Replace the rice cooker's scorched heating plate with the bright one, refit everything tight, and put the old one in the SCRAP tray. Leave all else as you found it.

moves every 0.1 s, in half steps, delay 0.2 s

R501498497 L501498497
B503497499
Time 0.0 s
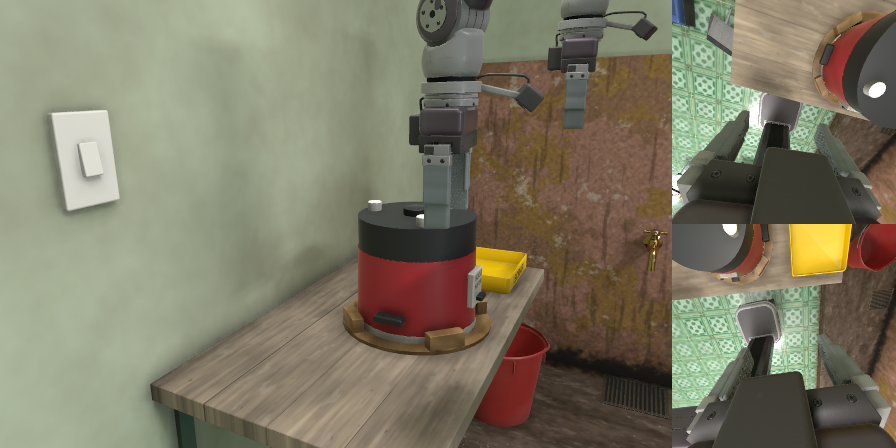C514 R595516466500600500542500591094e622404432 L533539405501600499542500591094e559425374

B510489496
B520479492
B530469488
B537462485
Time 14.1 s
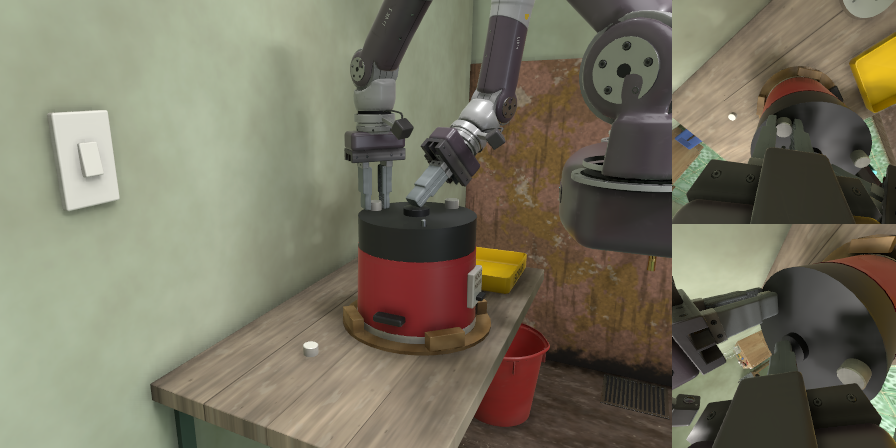C514 R529545462434565463557576533000e584441478 L515548471500600500596500526023e544444429

hold
hold
hold
R502496499503500495500 L492486490500502500500
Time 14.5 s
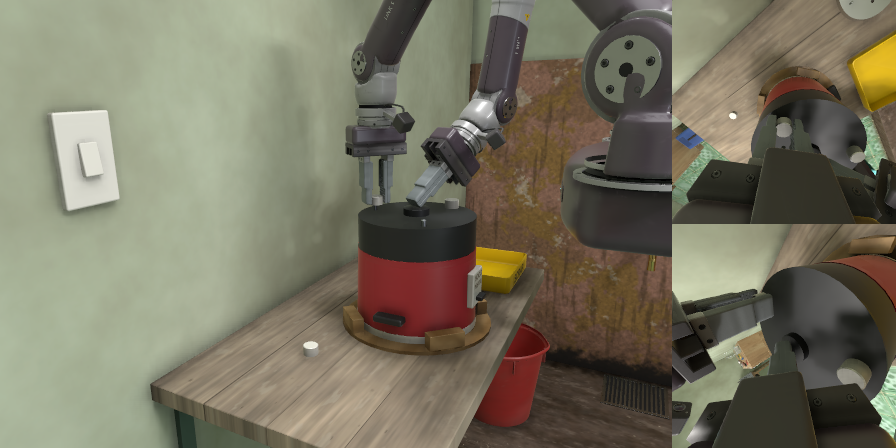C514 R529545462434565463557576533000e584441478 L515548471500600500596500526023e544444429

R504480499506498492510 L482472477500504500500
R509470501515492487508 L468472454500506500500
R518474504523486482505 L457482432500508500500
R528482510532482477500 L441496412498510501500
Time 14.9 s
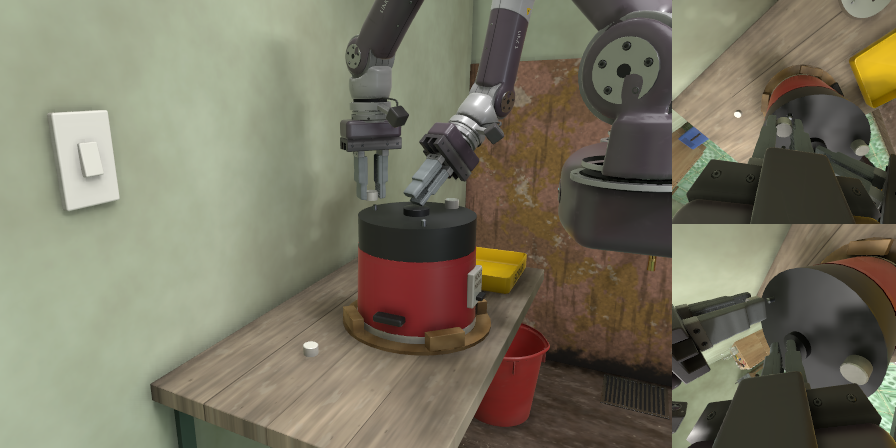C514 R529542463438570464560571537006e588437476 L511544467500600501597500524023e543441425

R533488517537478471510 L429506401498510501500
R537494522536476467500 L426516398498510501500
R537498524536476467508 L427526400498510501500
R534500520530476471500 L434532408499510503500
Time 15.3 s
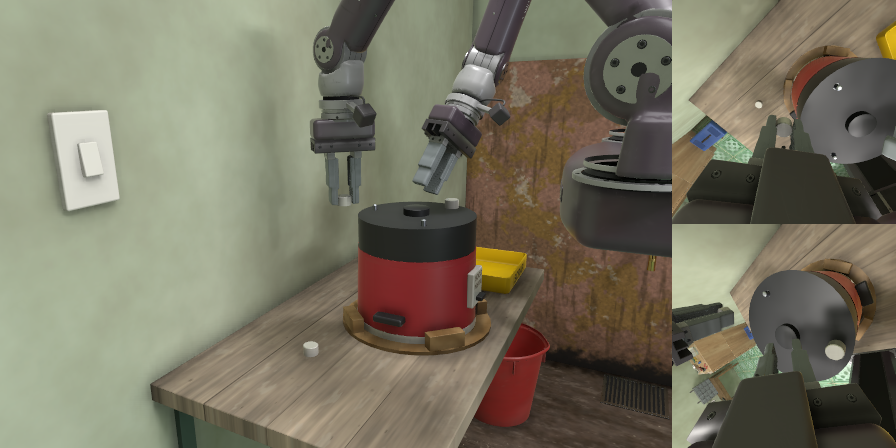C514 R536539466459588475564547561023e591428472 L497544448501600501599499517023e536440416

R531502517527478472500 L443534418499508503500
R533504517524478471507 L446540421499508503500
R535506518525476468500 L444556419499508503500
R530506520523478469503 L443572418499508503500
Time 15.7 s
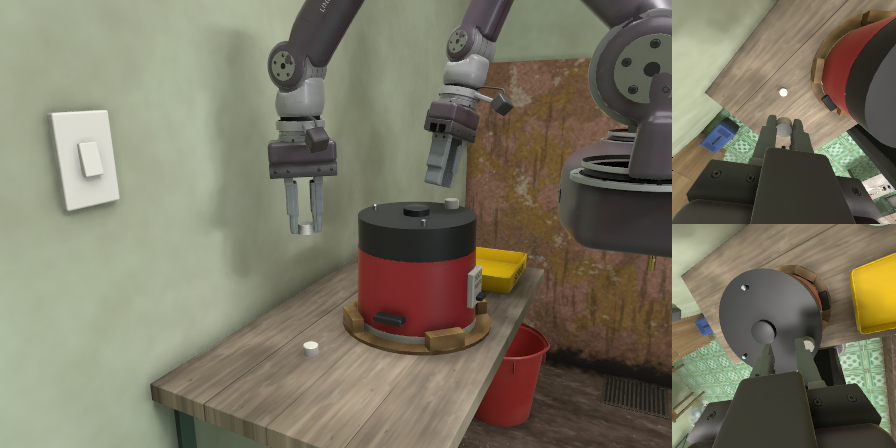C514 R541539469478597487561524576038e590424470 L485551433501600501599499511023e529443410

R520506517517484475500 L445584423499508503500
R511502509511490484500 L450594432499508503500
L461606445499506503500
L474612458499506503500
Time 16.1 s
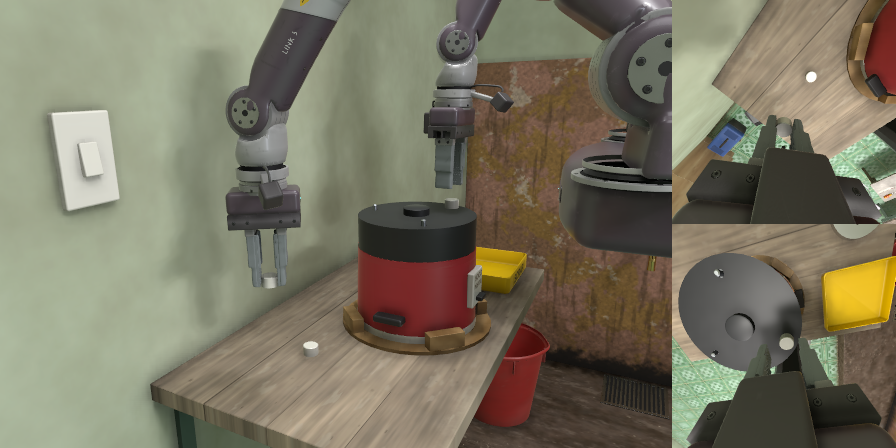C514 R546541472499600499551501586041e586426468 L472569415501600501600499504023e514457401

R504500501 L484610471
L491596484499504503500
L496572495
L502550499
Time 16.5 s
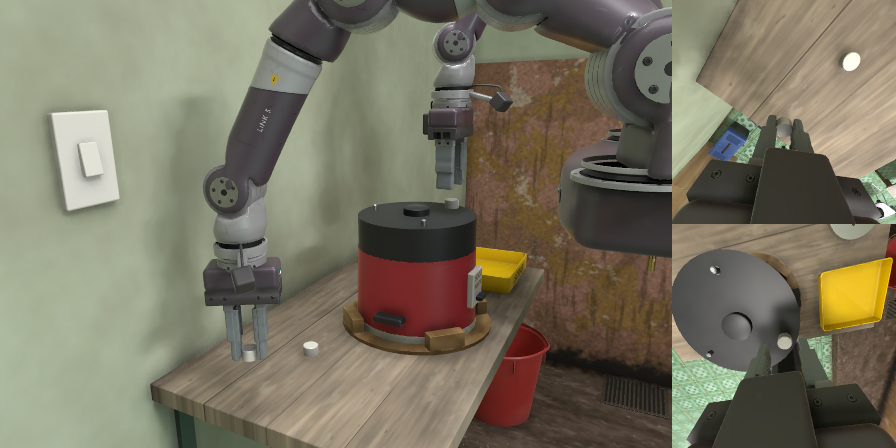C514 R546541472500600500551500586041e586426468 L467591408501600500600499501023e505476399

L504532501
L503518501
hold
R503500501
